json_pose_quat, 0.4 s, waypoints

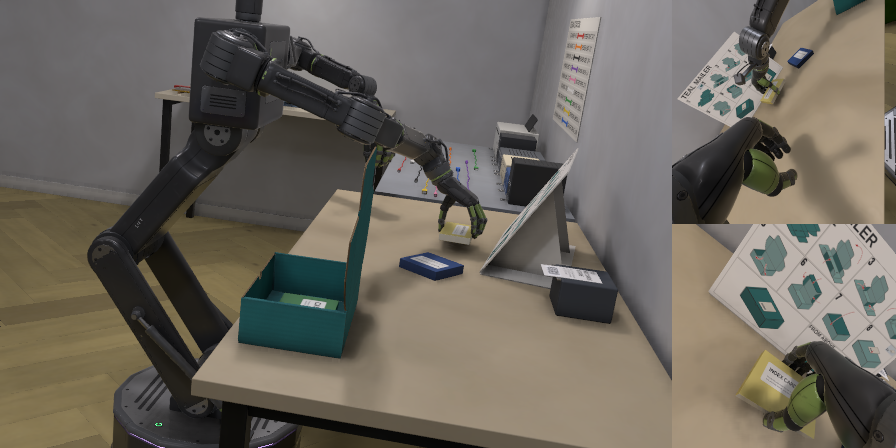R 600 55 804, 4 0 -100, 99 -11 4, 71, tips 15 1 124, 21 86 125, 4 87 125, -13 86 122, -28 83 109. L 337 300 905, 0 1 -100, -70 71 1, 24, tips 15 -27 124, 21 -67 126, 3 -67 126, -13 -67 122, -28 -70 109. Base. Camera 528 -1880 1293, -12 96 -26, 98 15 11
{"right": {"position": [0.600, 0.055, 0.804], "rotation": [0.011, 0.745, 0.667, 0.014], "gripper": 0.071, "thumb": [0.015, 0.001, 0.124], "index": [0.021, 0.086, 0.125], "middle": [0.004, 0.087, 0.125], "ring": [-0.013, 0.086, 0.122], "little": [-0.028, 0.083, 0.109]}, "left": {"position": [0.337, 0.300, 0.905], "rotation": [0.000, 0.379, -0.925, -0.003], "gripper": 0.024, "thumb": [0.015, -0.027, 0.124], "index": [0.021, -0.067, 0.126], "middle": [0.003, -0.067, 0.126], "ring": [-0.013, -0.067, 0.122], "little": [-0.028, -0.070, 0.109]}, "base": [0.000, 0.000, 0.000]}

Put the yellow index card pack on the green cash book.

{"right": {"position": [0.581, 0.039, 0.878], "rotation": [0.013, 0.742, 0.670, 0.014], "gripper": 0.056, "thumb": [0.014, 0.029, 0.122], "index": [0.021, 0.073, 0.124], "middle": [0.004, 0.080, 0.124], "ring": [-0.012, 0.083, 0.121], "little": [-0.028, 0.084, 0.109]}, "left": {"position": [0.336, 0.300, 0.905], "gripper": 0.025, "thumb": [0.015, -0.028, 0.124], "index": [0.021, -0.067, 0.125]}}
